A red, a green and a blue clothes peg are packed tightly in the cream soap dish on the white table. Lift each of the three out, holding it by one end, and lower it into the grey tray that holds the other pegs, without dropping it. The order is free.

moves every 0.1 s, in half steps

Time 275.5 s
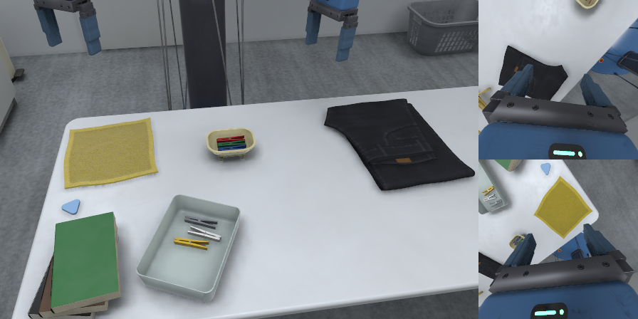C544 R416599433500600490409504542094e419568514 L548611451497599490449507586094e532570533

hold
R500504500 L500504500
R500514500e500514500 L500514500e500514500
R501528502e500532500 L501528502e500532500
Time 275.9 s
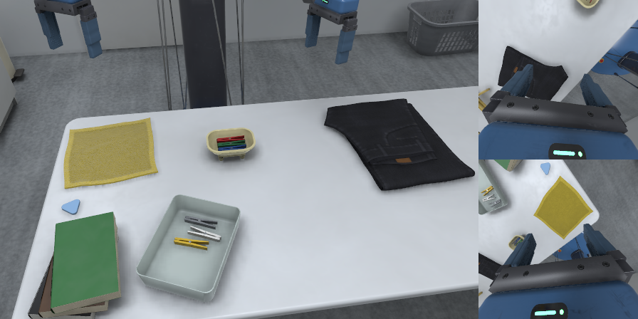C544 R416602433500600490409504542094e419569514 L548614451497599490449507586094e532571533

R501540502e500542500 L501540502e500542500
R500550500e499542503 L500548500e501542502
R500550500e499542503 L500548500e501540502
R500544500e501540502 L500546500e500540500
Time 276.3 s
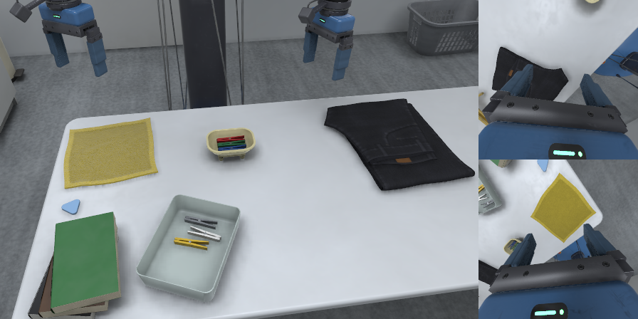C544 R416613433500600490409504542094e419579514 L548624451497599490449507586094e532580533

R500538500e500540500 L500540500e500540500
R498538501e500540500 L500538500e500540500
R500536500e499540498 L500536500e500540500
R500538500e500540500 L500540500e500540500
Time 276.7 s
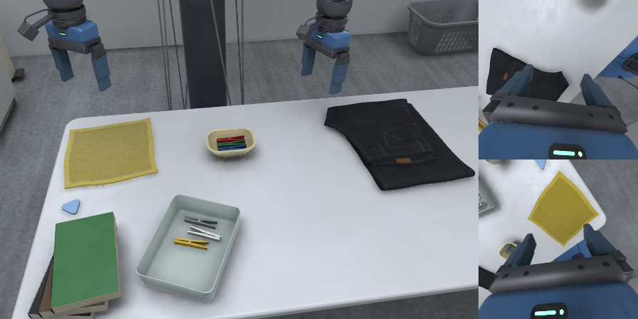C544 R416622433500600490409504542094e419588514 L548633451497599490449507586094e532589533

R500538500e500540500 L500538500e500540500
R500540500e500540500 L500538500e500540500
R500534500e499540498 L500534500e500540500
R500522500e500536496 L500524500e501536497
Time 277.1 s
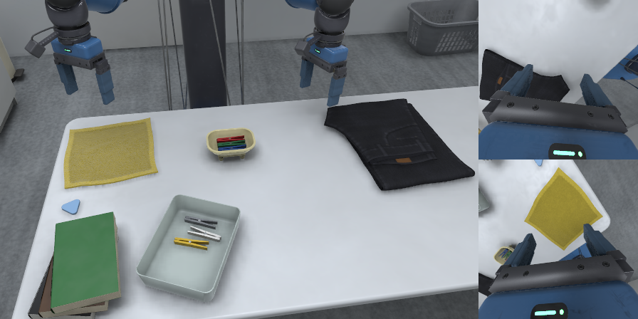C544 R416630433500600490409504542094e419597514 L548642451497599490449507586094e532598533

R500508500
hold
hold
hold
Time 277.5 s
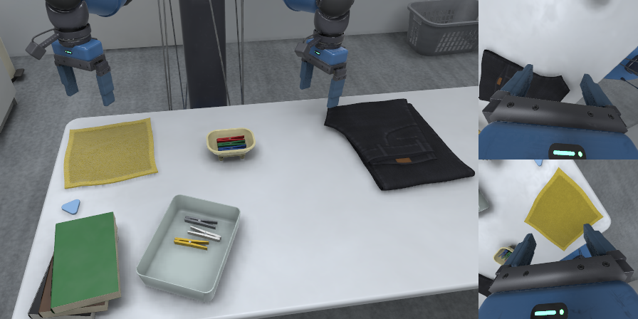C544 R416630433500600490409504542094e419599514 L548642451497599490449507586094e533600533

hold
R508504494500516496460 L503500486495500498500
R521508487501534491460 L507500465488500496500
R535514479500554485460 L512500445483502496500
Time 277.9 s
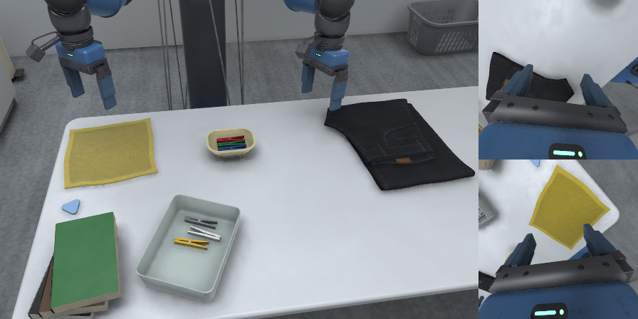C544 R418631432502600490416507554094e419599513 L549642447499599486449512585094e533600532

R547516472500572478500 L514500434479502496500
R554516469504584477500 L516500429476500495500
R558516472509590475460 L516498429476500495500
R559516476512592471460 L516498429476500495500
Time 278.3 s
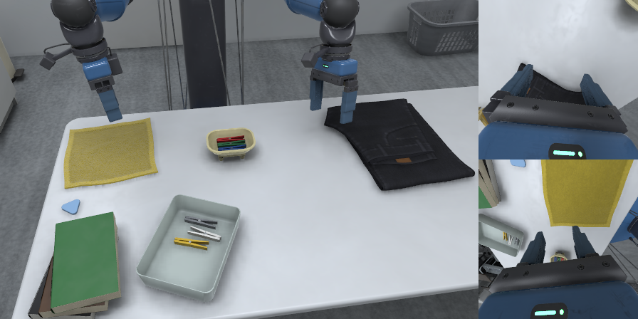C544 R431635425515598489474515595054e421597509 L553642430503595468451530582094e534598527

R558514478515592472464 L516498429474500495500
R558514483519590473500 L516498429474500495500
R560512484524590473500 L516498429476500495500
R559512486526588474500 L514498429476500495500
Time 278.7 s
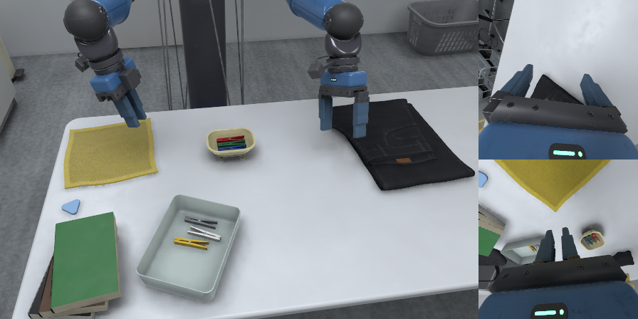C544 R445638421527596490543497590018e423596506 L557642414506587451453546575094e535596521

R557514492531588474500 L513498432476498495500
R558514498535588475500 L511500448481498497500
R556514501537586479500 L509498464487500499500
R556516505541584479500 L506498482493500499500
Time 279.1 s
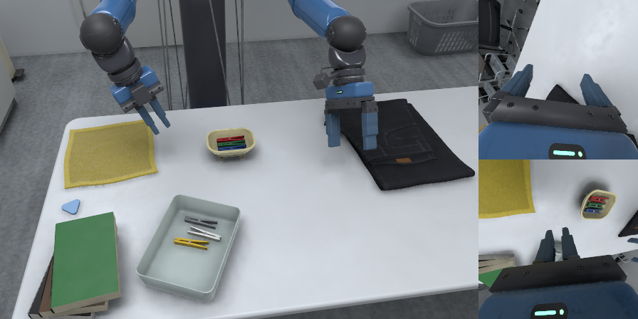C544 R456642420537593493582471548018e425595503 L559642404508580441453555569094e536594516

R553518508544584480500
R552518511546582481500
R552520516549580482500
R549522519552580485500
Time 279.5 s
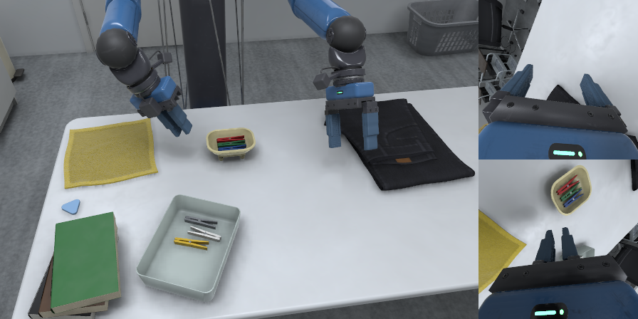C544 R469647423549587500583454469018e427594502 L559642403509580440453556568094e536593516

R547522524556580488500
R545524525556578490500
R542526528557574492500
R538524530556568494500
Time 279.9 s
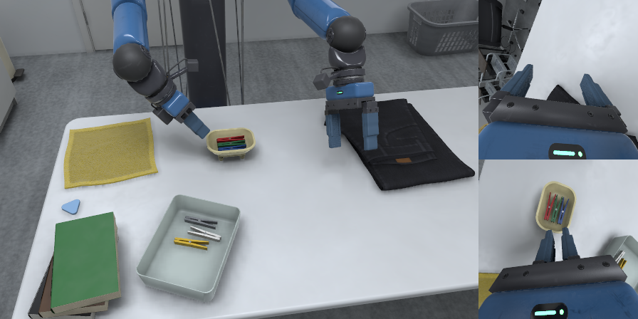C544 R479652429556583507545476414018e429594503 L559642403509580440453556568094e536593516

R532520526552560494500
R525514520539544495500
R514510514524528496500
R505504507512514497500
